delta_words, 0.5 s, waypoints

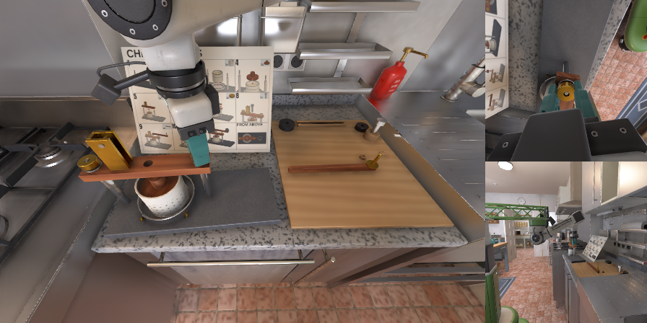R -82 231 232, -1 100 0, 45 1 -89, 27. Base. Head -14 48. Camera 410, 0 74 67, 100 0 0

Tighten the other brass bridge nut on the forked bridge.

R right 0 cw 1 open 15 B500500500
